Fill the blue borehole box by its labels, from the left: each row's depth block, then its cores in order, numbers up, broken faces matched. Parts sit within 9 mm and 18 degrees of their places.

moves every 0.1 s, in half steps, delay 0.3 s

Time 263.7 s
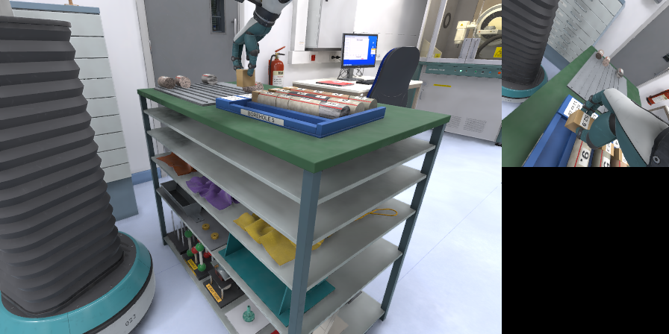C524 R496516452500600500435500576024t515528624i523567625m507567625r490542556l478541551e441452410

R495540498
R495548498
R494552501500502500500
R493546503
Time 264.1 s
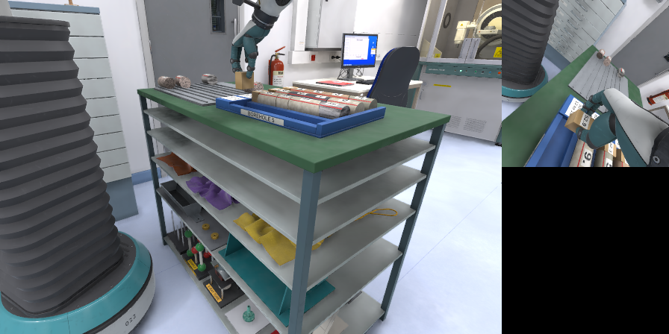C524 R495518452500600500435500576024t515528624i523567625m507567625r490542556l478541551e441453410

R491538504
R489528505
R491518504
R493508503
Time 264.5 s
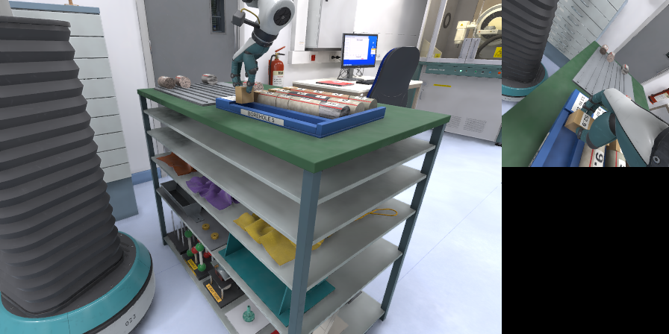C524 R495528452500600500436500576024t515528624i523567625m507567625r490542556l478541551e439460414

R494502502
hold
hold
Rt502524492i499487497m499487495r500501500
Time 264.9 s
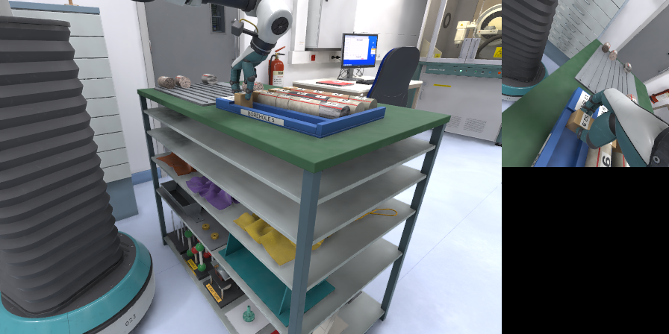C524 R494532453500600500436500576024t515528624i523567625m507567625r490542556l478541551e439463417

Rt500508498i500496499m500496499
Rt500499500i500501500m500501500r500499500
Rt500497500i499503500m500503500r500499500
Rt500496500i499505500m500505500
Rt500483500i500516500m500517500r500500503l500500503
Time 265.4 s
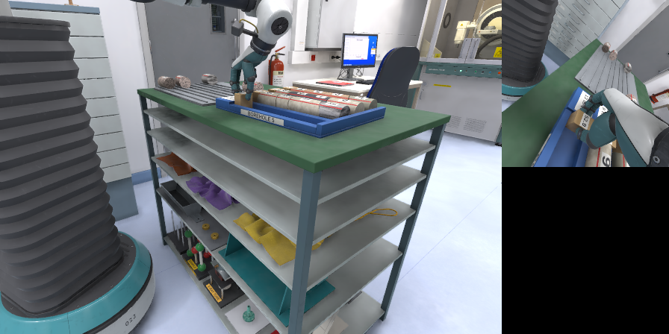C524 R494532453500600500435500576026t515526624i523567625m506567625r490543556l478541551e439463417

Rt500485500i501513500m500513500r500499504l500499503
Rt500491500r500499507l500498506
hold
Rr500500504l500500503
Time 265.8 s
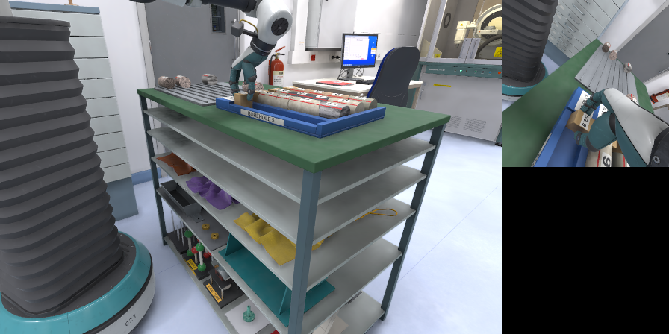C524 R495533453500600500435500576049t515515624i523579626m506579625r490541558l478541553e439463417

Rr500500502l501500502
R496494500r500500502
hold
R494492501l500500501
R494490501
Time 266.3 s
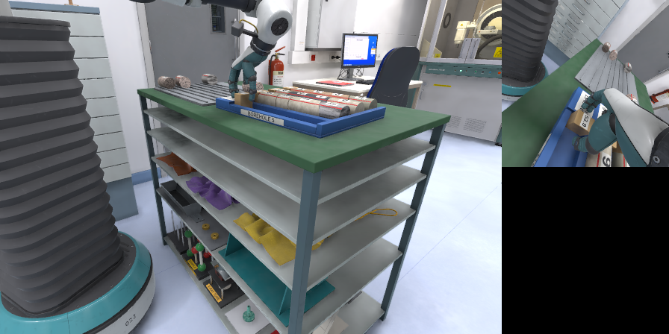C524 R495533453500600500435500576058t515510624i524583625m506583625r490540565l479539559e439463417

R494480501
R494468502
R494448518500504500500
R493436540500508500500
R488444575500516500500
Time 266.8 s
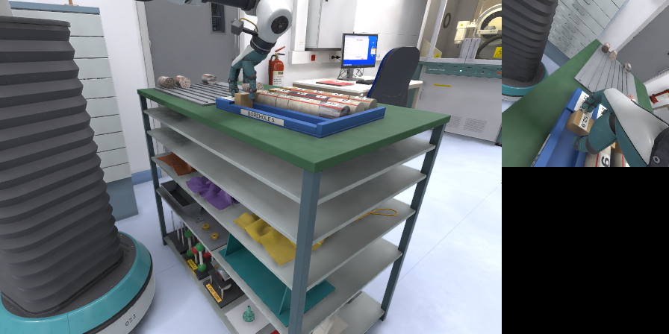C524 R494531453500600500435500576058t515510624i524583625m506583625r490541566l478539560e439462416

R485464602501522502500
R483482618501524502500
R482488621501526502500
R477492620501528502500
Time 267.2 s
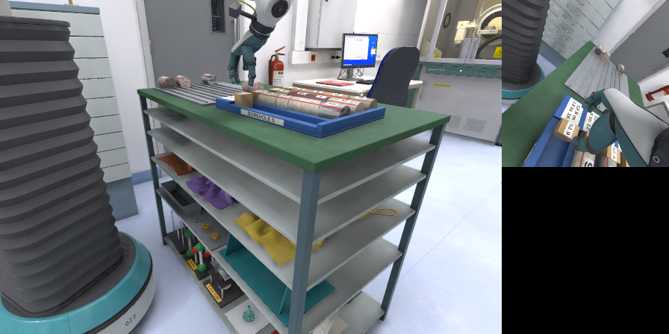C524 R494522460500600499439501579058t515510624i524583625m506583625r490541566l478539560e440458412

R472494618502528499500
R469498617502530499500
R469500615502530499500
R467502616502532499500
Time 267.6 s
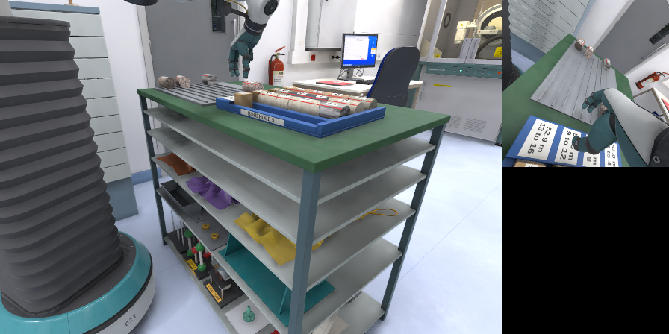C524 R491519482498600500454500589058t515510624i524583625m506583625r490541566l478539560e438465420

R464502615502534499500
R464502615502538499500
R463502613504540498500
R464500615504544498500
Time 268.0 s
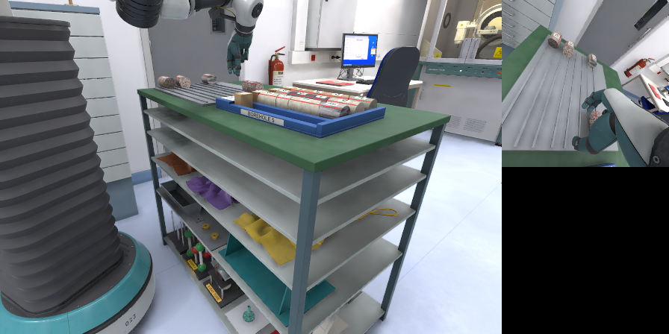C524 R485520505498600501472499596058t515510624i524583625m506583625r490541566l478539560e434475432

R465498613504546498500
R464496615504550498500
R463496613503552497500
R461496612503556497500
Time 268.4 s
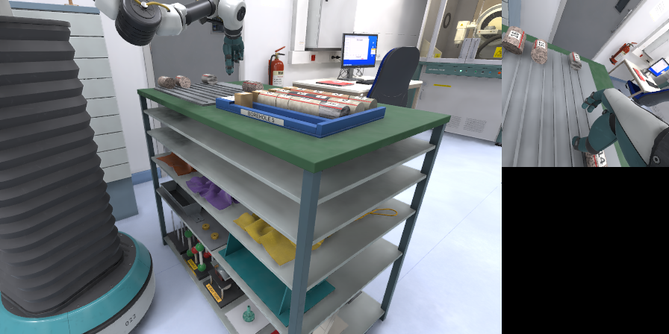C524 R478521527499600503498497600058t515510624i524583625m506583625r490541566l478539560e425485447

R458496611502558499500
R450498608502556499500
R445500606499554498500
R436504601498548496500
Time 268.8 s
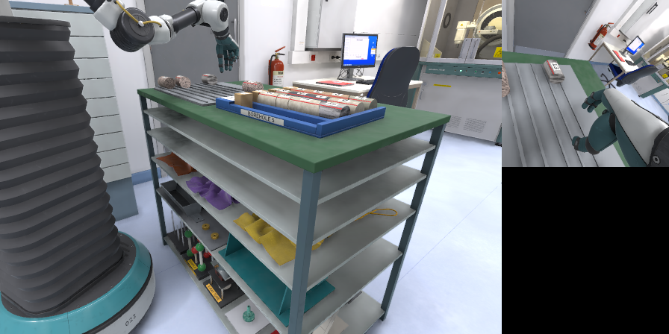C524 R472521549501600505532495595058t515510624i524583625m506583625r490541566l478539560e412490467

R433504594500542496500
R432504581502534495500
R439502565502524495500
R454498546502516495500
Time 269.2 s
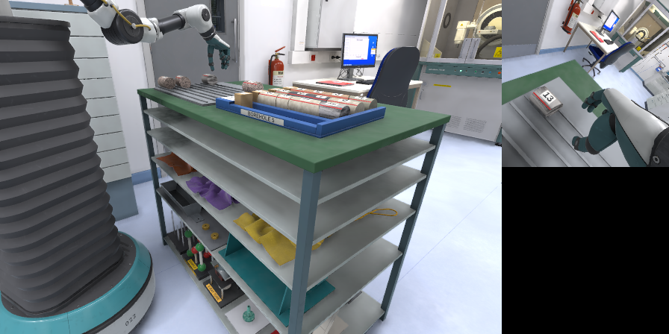C524 R462521570502600505563495577058t515510624i524583625m506583625r490541566l478539560e397486487

R469496529
R484496513
hold
R497498499
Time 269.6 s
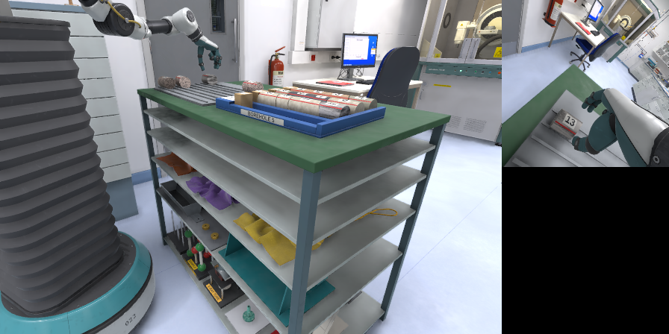C524 R451522584506600505576492565058t515510624i524583625m506583625r490541566l478539560e387480497

hold
hold
R497496499500502500500
R497498499
R497508499
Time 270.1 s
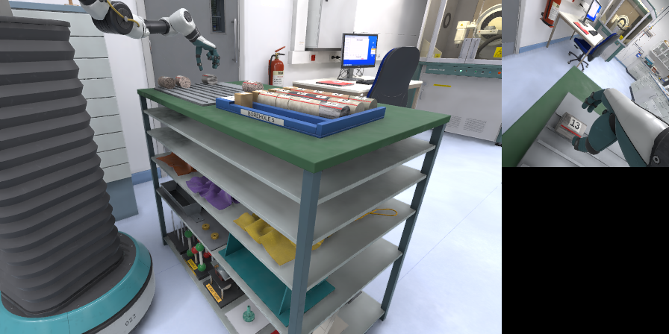C524 R449522586507600506577491564058t515510624i524583625m506583625r490541566l478539560e386479498

R497520499
R497534499
R499542498500502500500
R499542498
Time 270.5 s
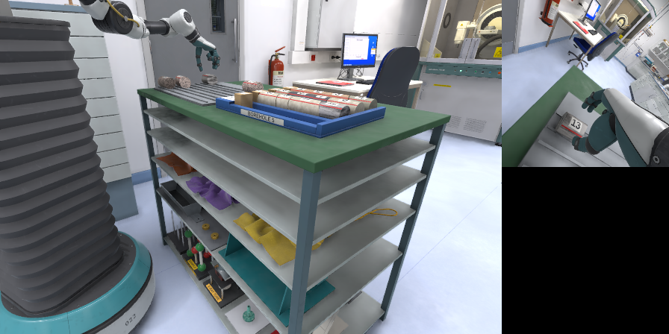C524 R449523586507600506577491563058t515510624i524583625m506583625r490541566l478539560e386478499

R499534498
R497522499
R497512499
hold
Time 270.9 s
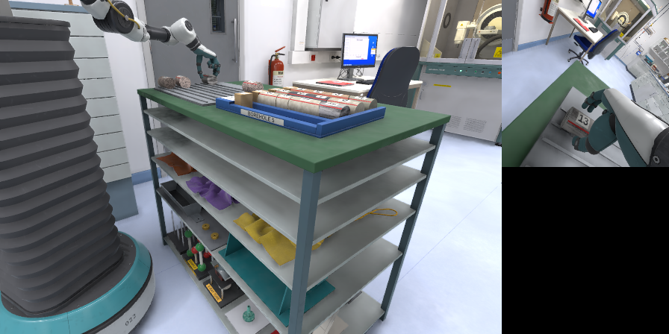C524 R449531586506600505578492562058t515510624i524583625m506583625r490541566l478539560e387478499

R497498499
hold
hold
hold
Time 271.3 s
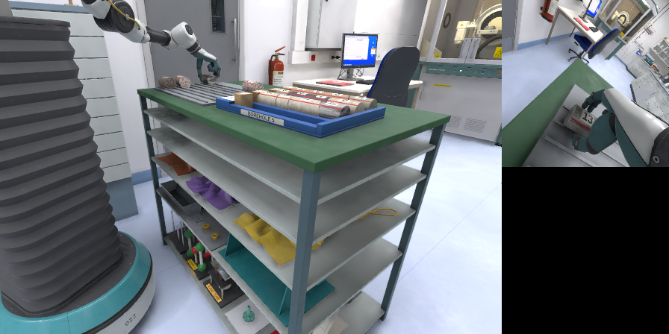C524 R449534586507600505578492562058t515510624i524583625m506583625r490541566l478539560e387477499

hold
R499496498
R501496497
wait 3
Rt500506500i500495500m500495500
hold
Ri500495500m500495500
Rt500504500i500495500m500495500
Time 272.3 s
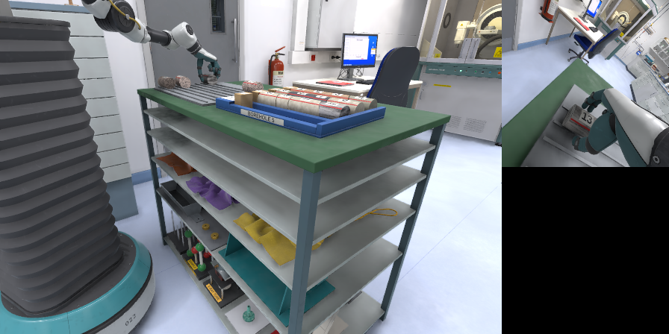C524 R450534586507600505578492562057t515511624i524583625m506583625r490541566l478539560e388477499

Rt500504500i500495500m500495500
Rt500499500i500499500m500499500
Rt501513498i499494499m500495498r500500499l501500499
Rt502527494i499488498m500489497r500500497l501500497
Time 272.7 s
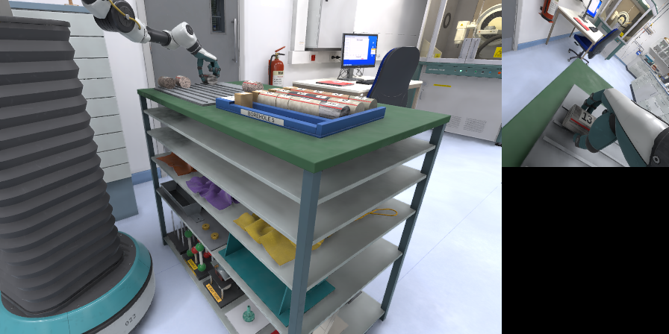C524 R450534586507600505578492562046t515516624i524577626m506577625r490541566l478539560e388477499

R497494497t503536489i499483496m499484495
R497480499t503534490r500500497l501500497
R497460499t503535489i498481495m499482494r500500497
R500426496l500500498
R503404481i498481496m500482495r500500497l500500498
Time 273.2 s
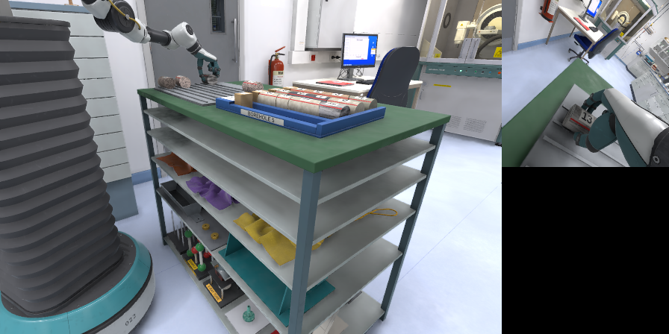C524 R450534586506600505578492562042t515518624i524576625m506576625r490540563l479539557e388477499

R514410451500498500500
R526432417500494500500r500501497l500501498
R533464393500490500500
R532484382500488500500
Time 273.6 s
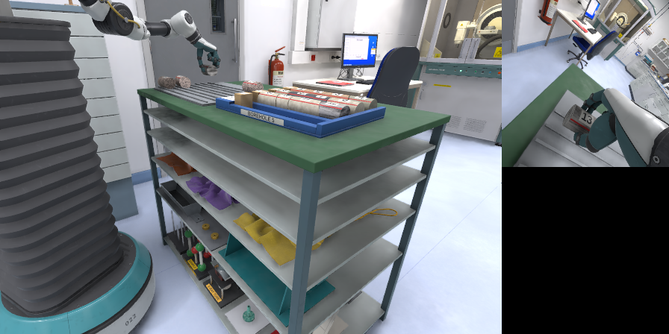C524 R450521584507600506578491562042t515518624i524575625m507575625r490540560l479539554e387479498

R532498376500488500500r500501498l500501498
R529500375500488500500
R527502373500486500500
R525500374500486500500r499501499l500501500
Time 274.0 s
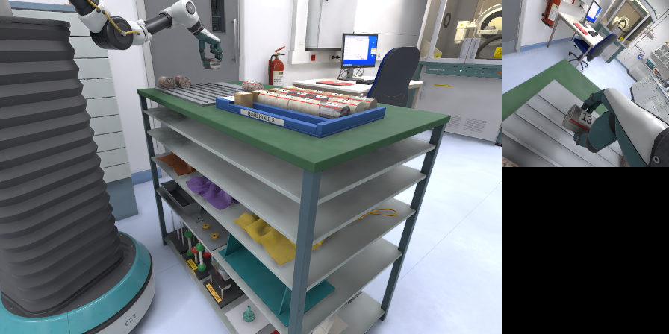C524 R457516564506600506574491567042t515518624i524575625m507575625r490541558l479540552e389491485

R525500374502486499500
R524500377501486497500
R518500388499486498500
R510500402497486499500
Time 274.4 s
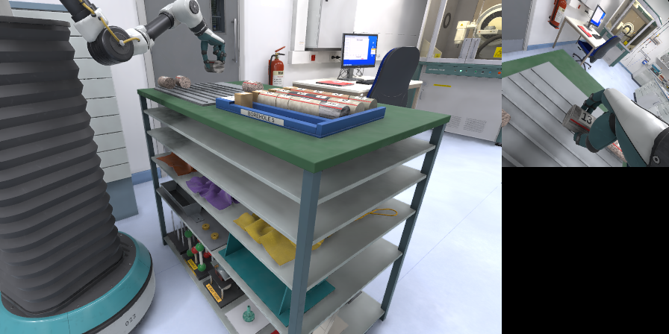C524 R463517540506600507568491573042t515518624i524575625m507575625r490542556l478542551e397500463

R502498428498488501500
R497498451499490503500
R495496478
hold
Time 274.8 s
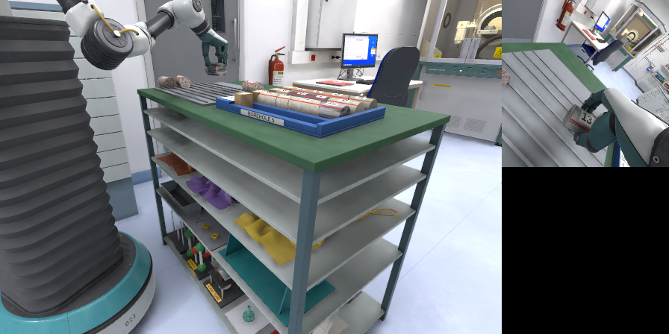C524 R466518519506600508560490579042t515518624i524575625m507575625r490543556l478542551e409499434

hold
hold
hold
hold
